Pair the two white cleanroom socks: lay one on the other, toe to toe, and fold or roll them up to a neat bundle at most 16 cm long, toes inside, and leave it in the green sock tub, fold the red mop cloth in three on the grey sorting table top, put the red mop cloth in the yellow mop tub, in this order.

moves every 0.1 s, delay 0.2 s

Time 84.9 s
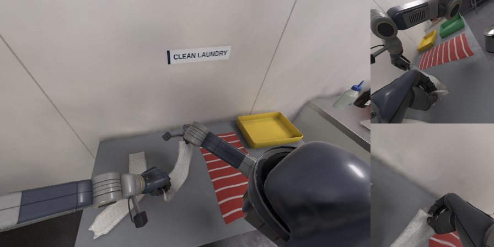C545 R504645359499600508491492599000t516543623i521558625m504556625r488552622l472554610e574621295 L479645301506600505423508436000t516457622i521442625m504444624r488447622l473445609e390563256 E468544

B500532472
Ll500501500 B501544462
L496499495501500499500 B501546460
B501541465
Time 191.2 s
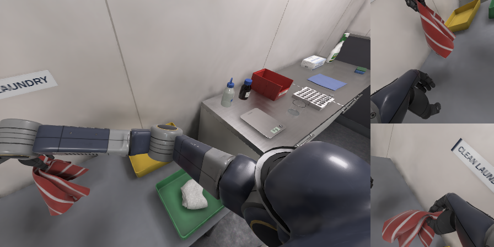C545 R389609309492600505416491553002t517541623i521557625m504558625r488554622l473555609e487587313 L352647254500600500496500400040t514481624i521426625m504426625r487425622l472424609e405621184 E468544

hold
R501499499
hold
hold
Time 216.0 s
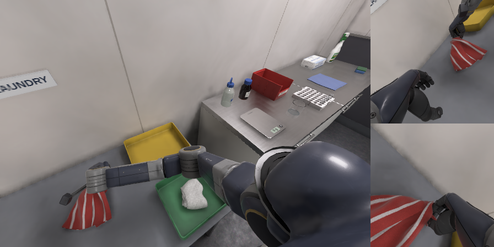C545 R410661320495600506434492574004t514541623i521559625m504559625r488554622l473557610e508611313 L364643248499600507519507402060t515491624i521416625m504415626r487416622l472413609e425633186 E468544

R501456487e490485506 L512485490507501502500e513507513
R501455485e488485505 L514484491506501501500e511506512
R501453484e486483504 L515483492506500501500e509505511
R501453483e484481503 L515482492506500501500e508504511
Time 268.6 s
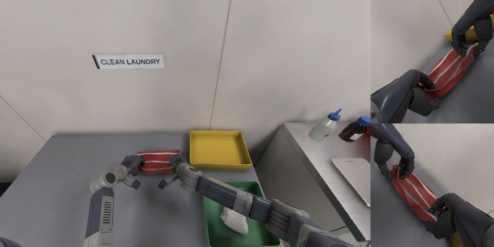C544 R487676344490597524464474590017t516534622i521565625m504567625r487564621l473566610e572627273 L444676343508597524470526408020t516468623i521435625m504431625r487435622l473433609e448640234 E500544

R500498499503500501500i500497500m500498500r500498500l500498500e501501499 L500499499503500499500t500495498i500504499m500504499l500503500
R501498499503500501500t500503500i500496500m500498500r500498500l500498500 L500499499503500499500t500495499m500503500r500503500
R501499500502500501500t500503499m500498500r500498500 L500500500503500500500i500503499m500502500l500502500
R500500500502500501500t500504499i500496499m500497500r500497500l500498500 L500499501503500500500t500496499m500502500r500502500l500502500
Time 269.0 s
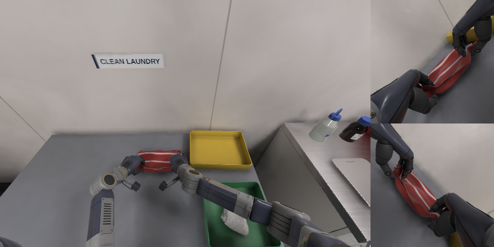C544 R487676344489595528464470588006t516541621i521560624m504564624r487562622l473564610e572628271 L444676343510596528470530409007t516460621i521440624m504436624r487438622l472436609e450639233 E500544

R500500501502500501500t500505499i500495499m500497500l500497500 L500499500502500499500t500496499i500504500r500502500l500502500
R500500501502500501500r500497500 L500500500502500499500m500502500
R501500500502500501500t500505499m500497500 Lt500495499i500505499r500502500l500501500
Rt500506498i500494498m500497499r500497499l500498500 Li500505499m500502500l500502500
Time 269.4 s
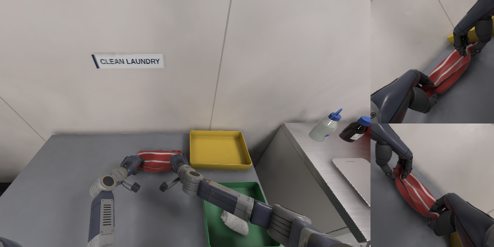C544 R487676345488594531465467587003t516542621i521559624m504561624r487559622l473561610e572629269 L444676344511594531471533410005t516459621i521440624m504438624r487440622l472438609e452639232 E500544

Lt500494498i500506498r500502500
Rm500497499l500498500 Lm500503499l500502500
Rr500499500 Lr500502500
Lt500494498
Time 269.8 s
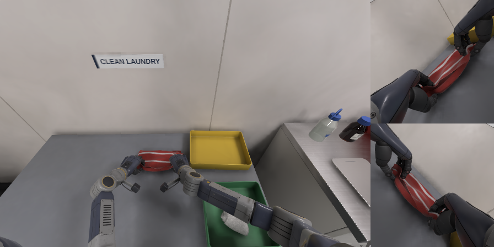C544 R487676345487594532465465587002t517543621i521559625m504560624r487557621l472558610e572629268 L444676344511594532471534411003t516459621i521441624m504439624r487442622l472441609e452639232 E500544

Lm500502500
Rt500506498
Ri499493498 Lt500493498m500502500l500501500
Li499506498
Rr500499500 L500499499m500503499
R500498499 L500498499r500501500
R500496500t500507498m501497499l500499500 L500496500i500507498
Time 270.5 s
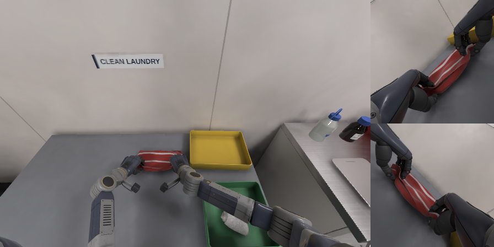C544 R487676345487594532465466587001t517543621i521559625m504560625r487556622l472558609e572629268 L444676344511594532471534411003t517458622i521441624m504440625r487444622l472442609e452639232 E500544

R500493500499500499500 L501493500499500500500t500493497l500501500
R500490501498500499500r500499500 L501490501
R500487503498500499500i500492498m500497499r500498500 L500487502498500501500
R500484504498500499500 L499484503497500501500
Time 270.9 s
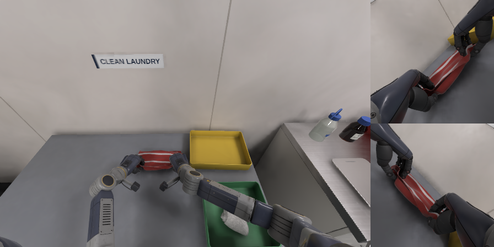C544 R487674345488594531464467587001t517543622i521559625m504559625r487556622l472557609e573629269 L445674345511594531471533410001t517458622i521443624m504441624r487444622l472443609e451639232 E500544

R500481505497500499500t500507497 L499481505497500501500
R501483504497500499500t500508497i499492497m500496499l500499500 L500483505497500501500
R501488503498500499500e501491512 L500488503r500501500
R500494501e500494508 L500494501e487498503
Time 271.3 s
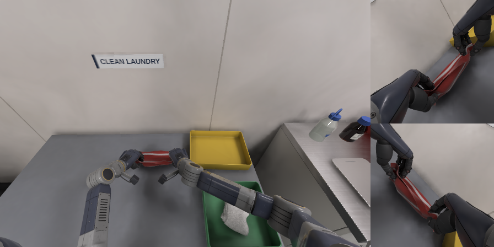C544 R487666347489596527464471589001t517543622i521559625m504559625r487555622l472557609e574625275 L444666347509596527470528409001t517458622i521443624m504441624r487444622l472443609e440639235 E500544

Ri500492497e500497504 L500497500
R501499499
hold
hold
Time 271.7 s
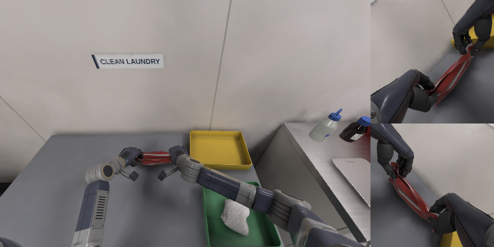C544 R487665348490596526464472589001t517543622i521558625m504558625r487554622l472556609e574623277 L444665347509596526470528409001t517458622i521443624m504441624r487445622l472443609e437639236 E500544

hold
R500495501 L500495500499500500500
R500489503499500499500 L500489502
R500480506498500499500 L499481506498500501500
R500473509497500499500 L500474509497500501500
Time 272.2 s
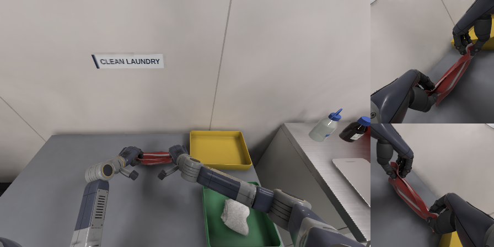C544 R487664348490596526464473589001t517543622i521558625m504558625r487554622l472556609e574623278 L444663348509596526470527409001t517458622i521443624m504441624r487445622l472443609e436639236 E500544

R499468511497500499500 L500468511496500501500
R500466511496500499500e498478523 L501466511496500501500
R501464510496500498500e498476523 L502463510497500501500
R502463509497500498500e498477521 L502463509497500501500
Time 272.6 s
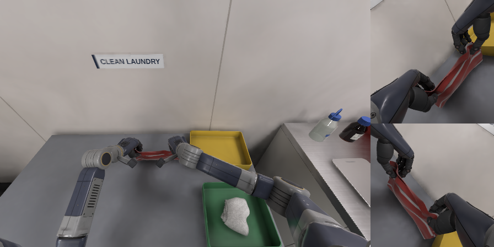C544 R487652353491597521464477590001t517543622i521558625m504558625r487554622l472556609e574617285 L444652352507598521470522407001t517458622i521443624m504441624r487445622l472443609e423636244 E500544

R502465507497500499500t500509497e498479518 L503464508497500501500t500493498
R503467507497500499500 L503467507498500501500
R502476505r500499500 L502476505m500502500
R501485502i499491497l500499500 L502485502499500500500t500492497i500507498l500501500
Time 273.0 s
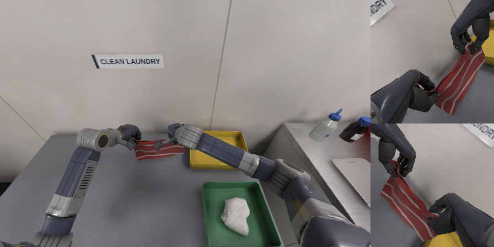C545 R488635357494599515463483591001t517543622i521559625m504558625r487554622l472556609e573606295 L445635356505599516470517406001t517458622i521443624m504441624r487445622l472443609e410626260 E500544

R501493500 L501493500
Lm500503499r500501500
Rm500496498 Li499507498
hold
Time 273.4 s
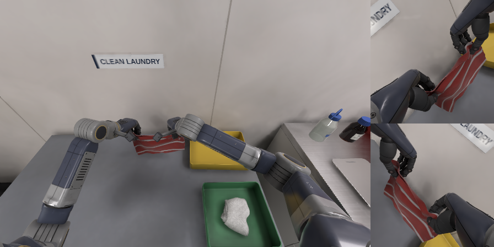C545 R488631358494599515463484591001t517543622i521559625m504558625r487554622l472555609e572604296 L445631357505599515470516406000t517458622i521443625m504442625r487446622l472444609e409624263 E500544

Lt500491497
Ll500501500
R501499499 Li500507498
Lr500501500
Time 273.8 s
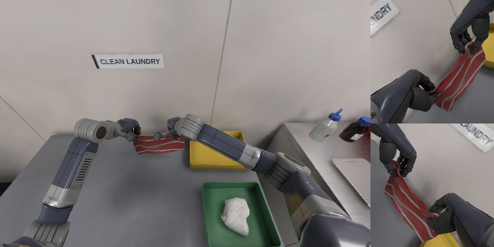C545 R488631358494599515463484592001t517543622i521559625m504558625r487554622l472555609e572604296 L445631357505599515470516406000t517458623i521443625m504442625r487446622l472445609e409624263 E500544

Li500508497m500503499
Lt500490496
hold
hold
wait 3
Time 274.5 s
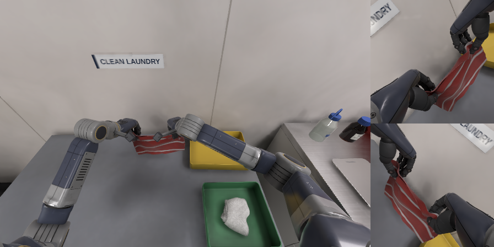C545 R488631358494599515463484592001t517543622i521559625m504558625r487554622l472555609e572604296 L445631357505599515470516406000t517458623i522443625m504443625r487447622l472445609e409624263 E500544

hold
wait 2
R508499502 L507499501
R517500505500501500500 L516499505500501501500
R530500508 L530499510
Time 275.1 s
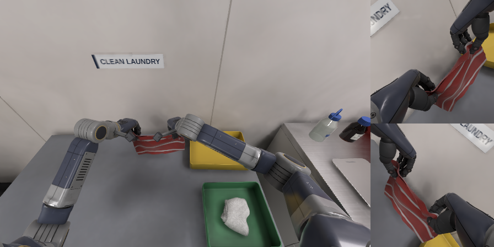C545 R490631358494599515463484592001t517543622i521559625m504558625r487554622l472555609e573604296 L447631357506599515470516406000t517458623i522443625m504443625r487447622l472445609e409624264 E500544

R540500512499501500500e525499490 L541499514500501500500e506491526
R547499515e528497489 L546499516500501500500
R548499515500501500500e527498487 L547500516500501500500
R548499515500502500500 L548500516500502500500
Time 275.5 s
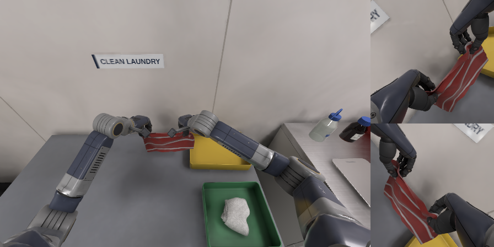C545 R502631362495599514464485592001t517543622i521559625m504558625r487554622l472555609e580604293 L460631362505599514468515407000t517458623i522443625m504443625r487447622l472445609e411622271 E500544

R548499515 L548499516
R548500515500501499500 L547499516500501500500
R547500514500501500500e518496488 L547499516500501500500
R547499514500502500500e517493490 L547499516
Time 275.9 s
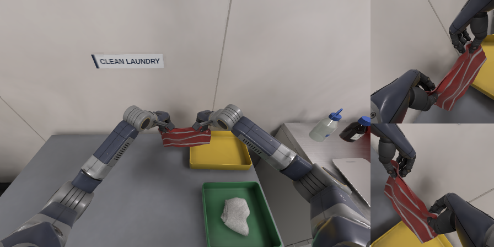C545 R523631369495599514466485593001t517543622i521559625m504558625r487554622l472555609e591604286 L480631369505599514466514407000t517458623i522443625m504443625r487447622l472445609e418617284 E500544

R547499515e515493492 L547499516501501500500
R547499515500501500500 L547500516501502500500
R547499515499502500500 L546500516
R546500515 L545500516500501500500e536478519
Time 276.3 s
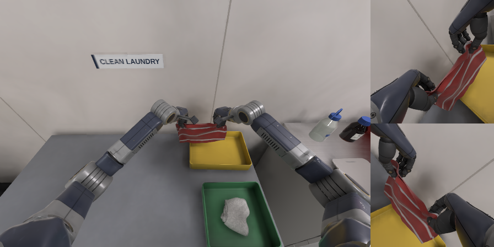C545 R547632376495599514468485594001t516543622i521559625m504558625r487554622l472555609e599601280 L504632377505599513464514408000t517458623i522443625m504443625r487447622l472445609e434608297 E500544

R543502514500501499500 L543502515500501500500e536478515
R534509512 L533509514
R523517510501501500500 L522517511501501499500
R510525508 L509526508
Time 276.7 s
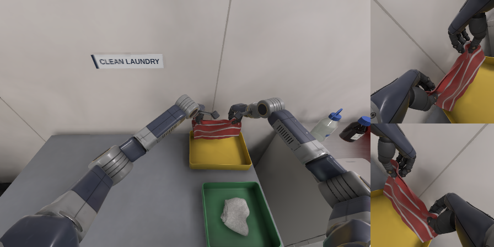C545 R564633382496599513470486594001t516543622i521559625m504558625r487554622l472555609e601600279 L521633383505599513462513408000t517458623i522443625m504443625r487447622l472445609e446601303 E500544

R501530505 L501531505
R498530497e494510498 L497532497500500500500
R498528489 L497528489
R499524481 L498524481
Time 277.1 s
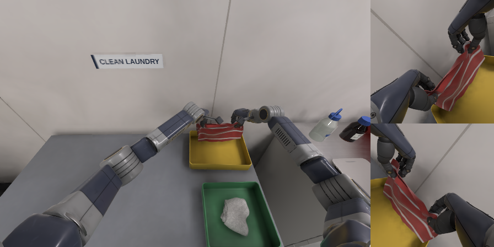C545 R568645385495599514470486594001t516543622i521559625m504558625r487554622l472555609e599603278 L525644386505599513462514409000t517458623i522443625m504443625r487447622l472445609e454601303 E500544

R499522475 L498522475
R499520473 L498521473
R498521473 L498521474
R498520475499500500500e500513480 L498521476e491515488
